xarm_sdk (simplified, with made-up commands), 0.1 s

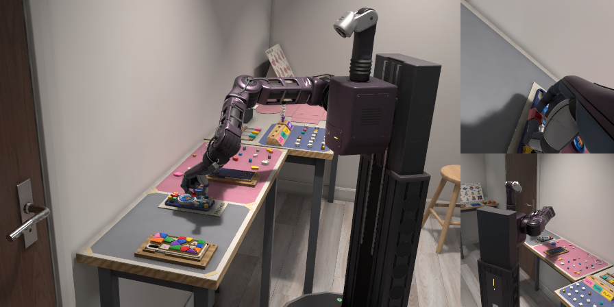R 572 42 880, 0 0 -100, 81 -59 0, 6, tips 14 25 91, 15 50 92, 5 36 60, -8 34 54, -18 33 48. Base. Camera 797 1354 1500, -23 -91 -34, -97 23 3
arm.set_servo_cartesian([572.4, 42.0, 879.8, -179.8, 0.0, 53.8])
arm.set_gripper_position(59)
arm.move_thumb(14.1, 25.0, 90.8)
arm.move_index(15.0, 50.2, 91.8)
arm.move_middle(5.3, 36.2, 60.2)
arm.move_ring(-8.1, 33.7, 53.6)
arm.move_little(-17.9, 32.7, 48.0)
base.move(0.0, 0.0, 0.0)

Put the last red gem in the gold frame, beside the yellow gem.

arm.set_servo_cartesian([572.0, 45.2, 879.8, -179.9, 0.1, 53.8])
arm.set_gripper_position(39)
arm.move_thumb(14.2, 26.3, 90.4)
arm.move_index(15.1, 48.8, 91.3)
arm.move_middle(5.2, 36.2, 60.2)
arm.move_ring(-8.2, 33.8, 53.5)
arm.move_little(-17.7, 32.7, 47.8)
base.move(6.7, 33.5, 0.0)
